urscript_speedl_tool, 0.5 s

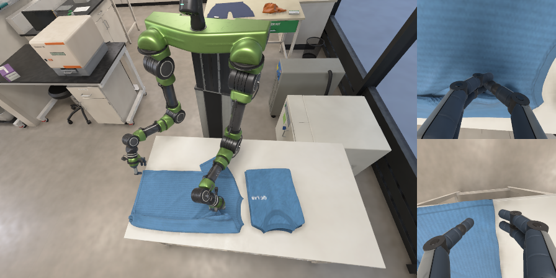R -523 1077 522, 0 100 0, 10 0 99, 43, tips 0 -31 146, 12 29 147, -12 30 147. L -36 1113 269, 0 100 0, 99 0 -10, 0, tips 0 3 144, 12 3 145, -12 -5 147. Base. Camera 1960, -6 83 56, 100 8 0

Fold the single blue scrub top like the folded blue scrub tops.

speedl(in_tool([0.000, 0.000, 0.000, 0.00, 0.00, 0.00]), a=5) # right
rq_move(167) # right
set_thumb([0.000, 0.000, 0.000]) # right
set_index([0.000, 0.000, 0.000]) # right
set_middle([0.000, 0.000, 0.000]) # right
speedl(in_tool([0.026, -0.010, -0.002, -0.02, 0.00, -0.02]), a=5) # left
rq_move(255) # left
set_thumb([0.000, 0.000, 0.000]) # left
set_index([0.000, 0.000, 0.000]) # left
set_middle([0.000, 0.000, 0.000]) # left
set_base([0.000, 0.000, 0.000])
